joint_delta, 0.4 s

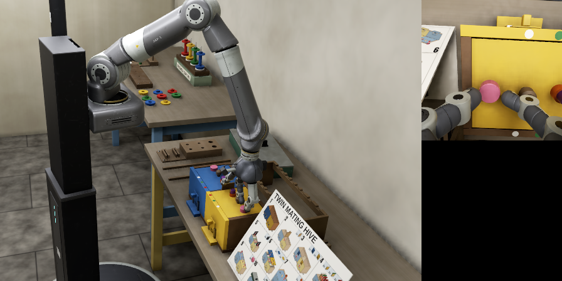R joints 46 49 -6 106 3 30 -147, 388 -407 171, 0 0 -100, 17 98 0, 24, tips 0 -25 176, 30 123 159, 0 22 178, -30 124 158. Torso joints 931. Base. Camera -470 -1529 1083, 48 76 -44, 86 -50 6

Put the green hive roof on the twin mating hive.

R486453495527487523509499t500501500i500503498m500500500r500501499 B500500500
